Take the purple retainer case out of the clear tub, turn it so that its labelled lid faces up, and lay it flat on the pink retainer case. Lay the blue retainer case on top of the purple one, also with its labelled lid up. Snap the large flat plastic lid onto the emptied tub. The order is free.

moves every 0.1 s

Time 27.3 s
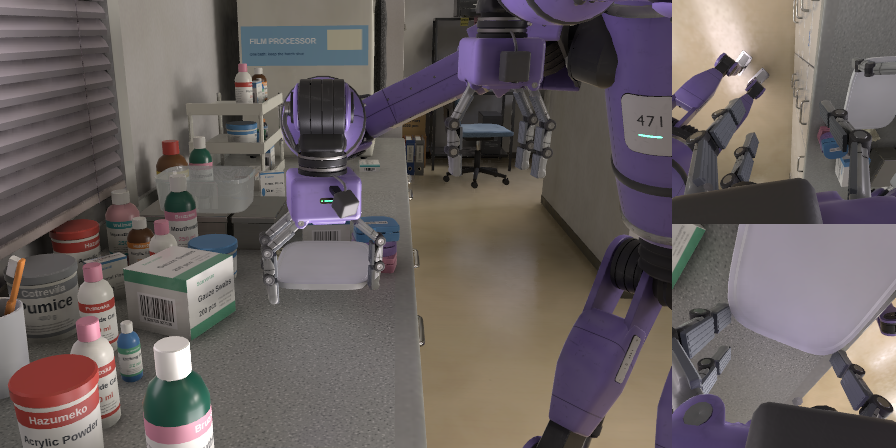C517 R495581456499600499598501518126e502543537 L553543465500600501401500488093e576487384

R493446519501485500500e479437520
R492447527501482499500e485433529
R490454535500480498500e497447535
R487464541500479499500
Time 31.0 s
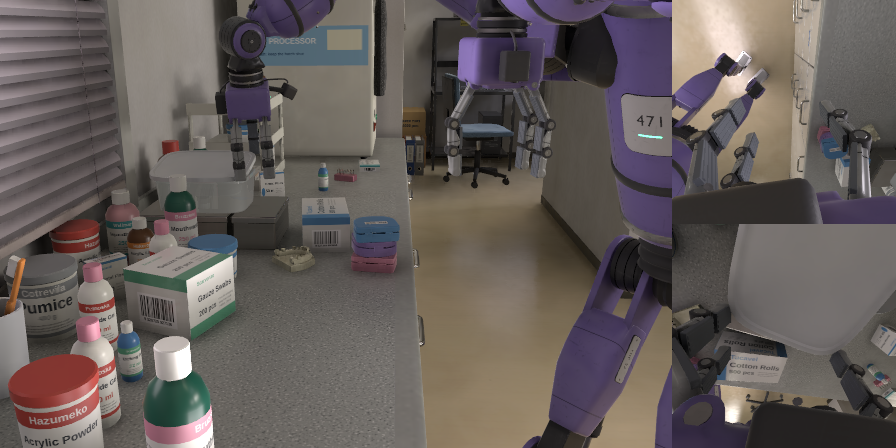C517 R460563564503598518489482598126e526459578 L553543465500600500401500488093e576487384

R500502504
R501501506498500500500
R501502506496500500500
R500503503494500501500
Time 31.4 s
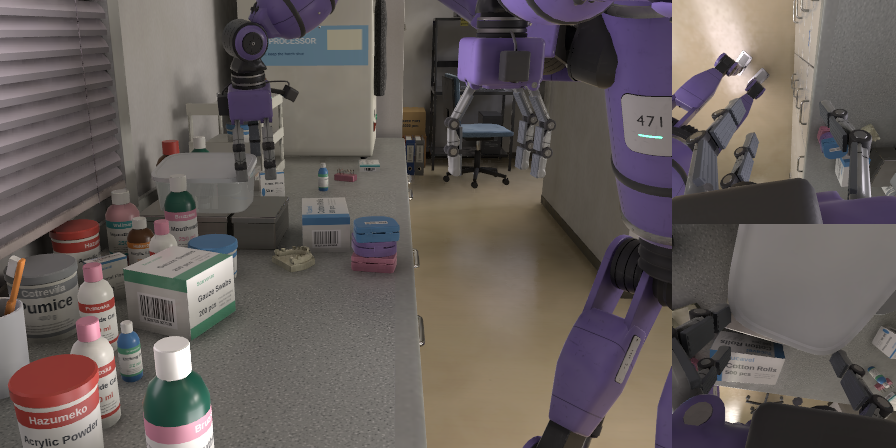C517 R460564566502599515488485598126e527458578 L553543465500600500401500488093e576487384

R500505501493500501500
R500506500492500500500
R500505500492500500500
R500504500494501501500
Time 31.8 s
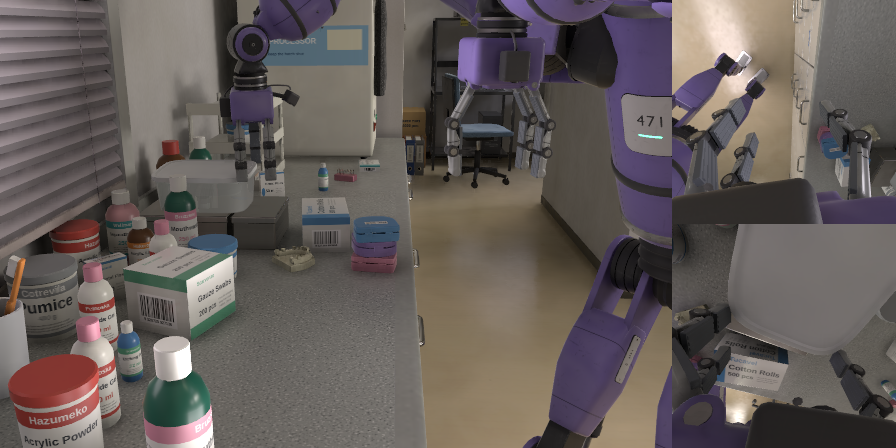C517 R460566566501600504488496599126e528458580 L553543465500600501401500488093e576487384

R500504500495501501500
hold
hold
hold
R500500500500500500510
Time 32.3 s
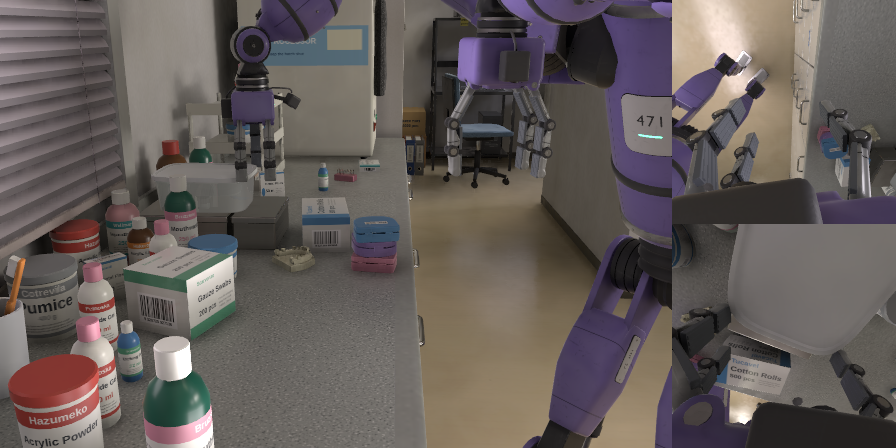C517 R460567566500600499489501599126e528458580 L553543465500600500401500488093e576487384

hold
hold
R502498500
R503495500500499500496
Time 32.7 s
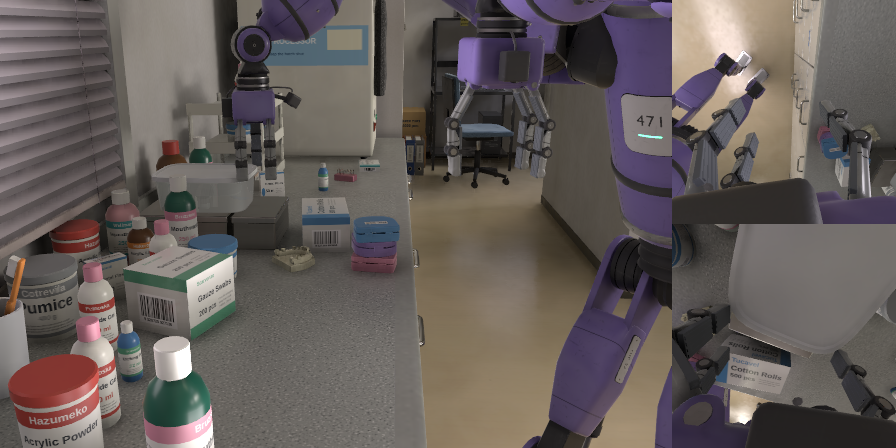C517 R460567566500600499489501599128e529458580 L553543465500600500401500488093e576487384

R500488500
R494483501500500500478
R481483502
R469486503500500500460
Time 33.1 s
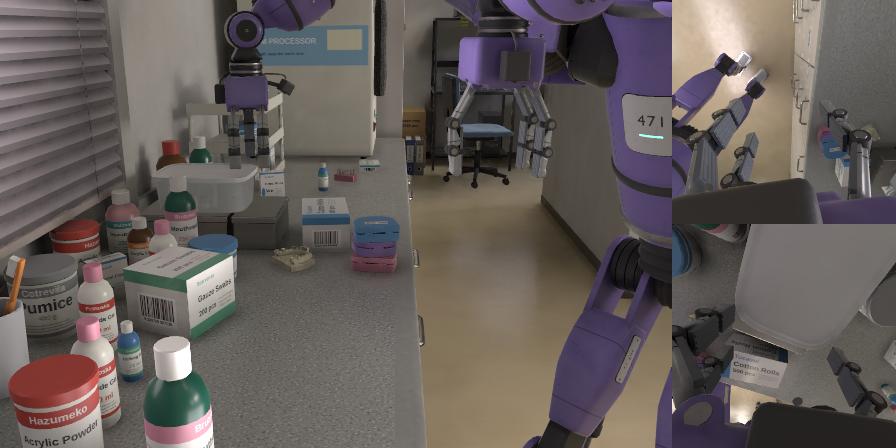C517 R455560567500600499488501599114e529457580 L553543465500600500401500488092e576487384

R461490504500500499463
R458493505500500500462
R461496504
R468499503501500501493
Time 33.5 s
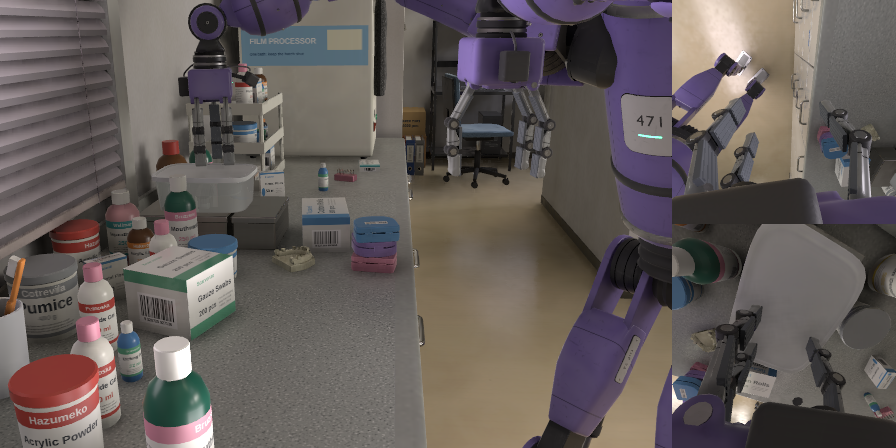C517 R438557569501600499488501599065e520470580 L553543465500600500401500488093e576487384

R480506502
R490511501
R496512501
R499510500
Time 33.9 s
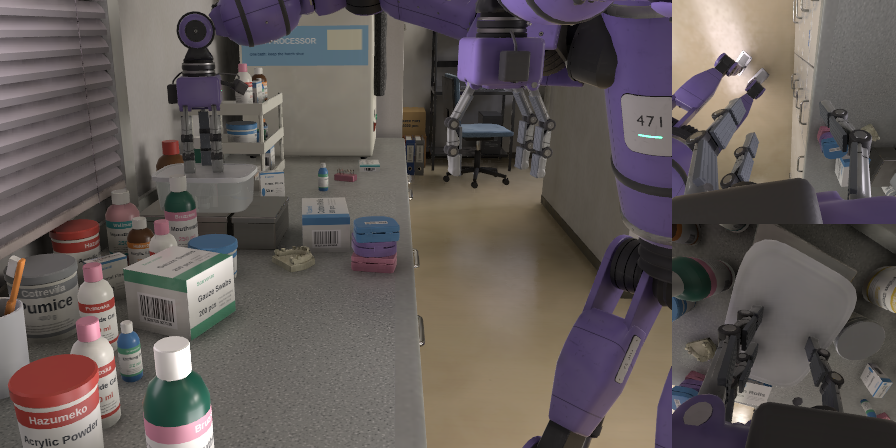C517 R434561569500600500488500599064e515478578 L553543465500600500401500488093e576487384

R500510500
R500512499
R500514499
R500515500500500499500
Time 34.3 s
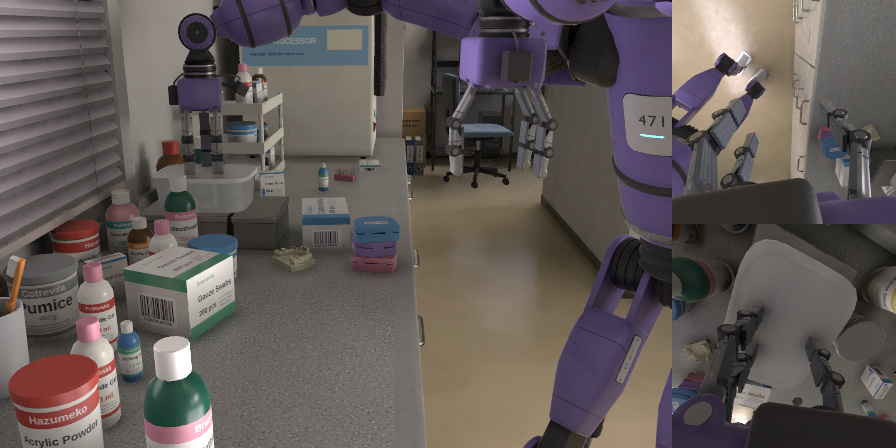C517 R434561569499600500488500599065e515478578 L554543465499600501401499488093e576487384

hold
hold
R500508499500500499510
R500500499500500499534
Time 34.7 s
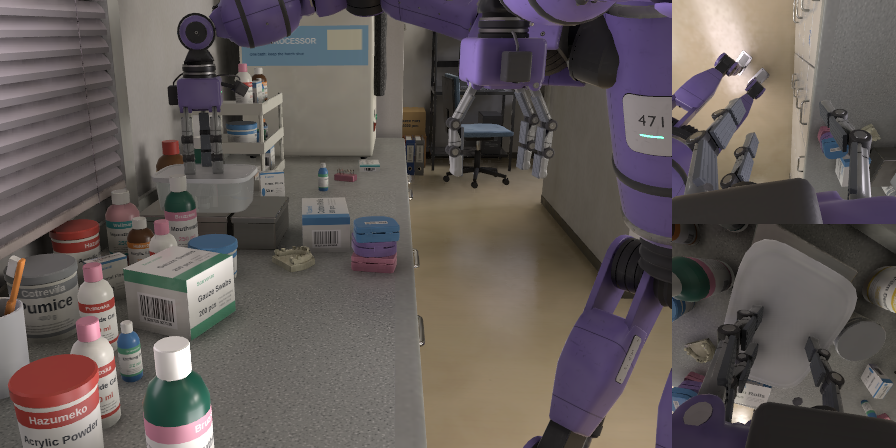C517 R434561569500600500488500599064e515479578 L553543465500600501401500488093e576487384

R502486497500500500500
R506471495500500501540
R514460490499500501533
R520460485
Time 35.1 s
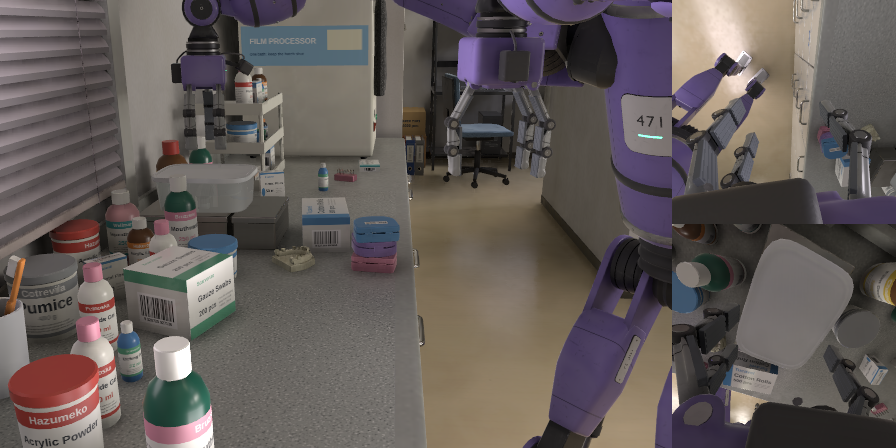C517 R438548566499600499488501599112e519471579 L553543465500600500401500488093e576487384

R523465482
R524472482500499499500
R519480485
R512487490
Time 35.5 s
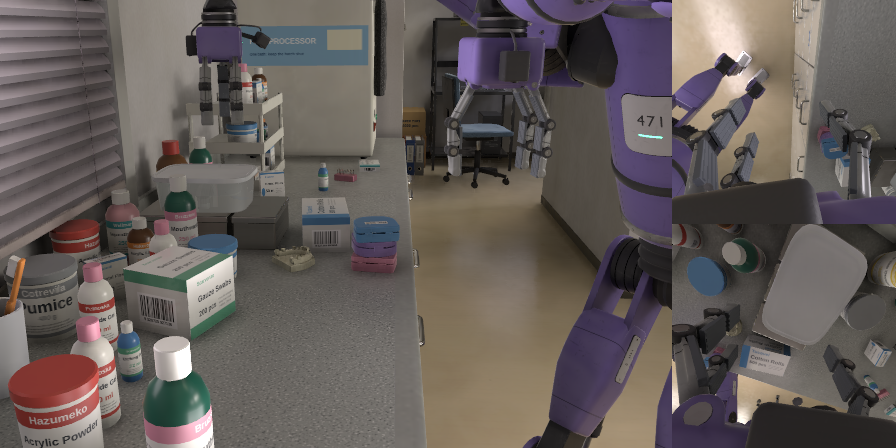C517 R447537559499600499487500599112e527459580 L553543465500600500401500488092e576487384

R505494496
R501499499
hold
hold
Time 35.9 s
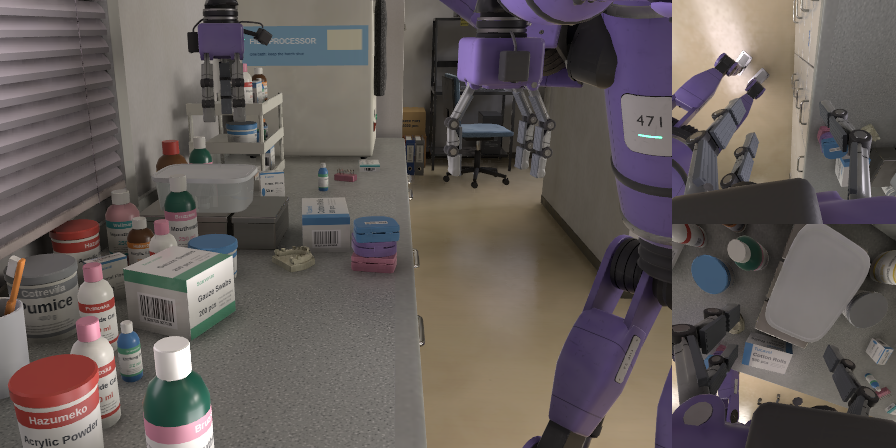C517 R448536559500600499487501599112e528458580 L553543465500600500401500488093e576487384

hold
hold
hold
hold
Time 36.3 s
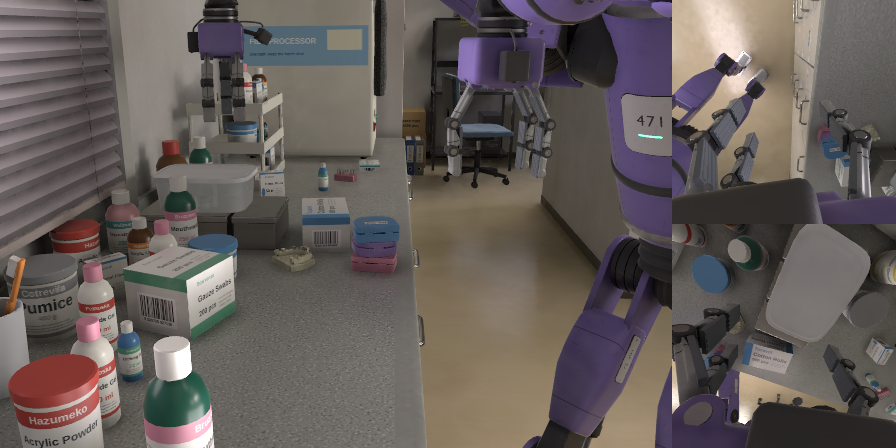C517 R448536558500600499487501599112e528458580 L553543465500600500401500488092e576487384

hold
hold
hold
hold
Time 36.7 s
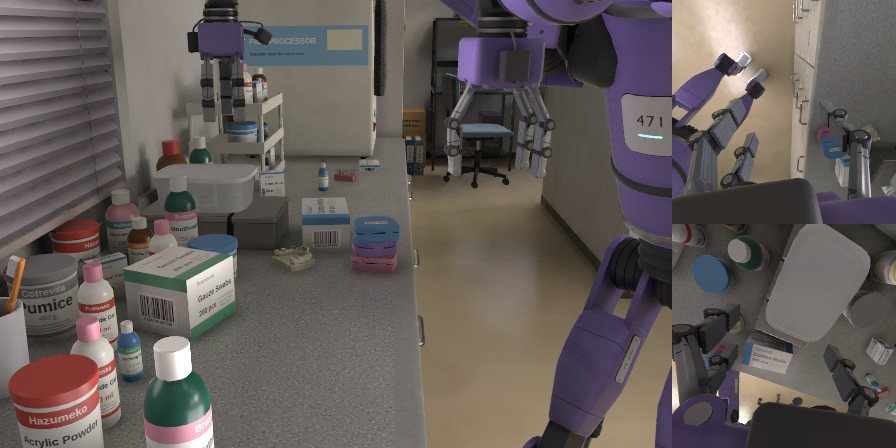C517 R448536558500600499487501599112e528458580 L553543465500600500401500488093e576487384

done
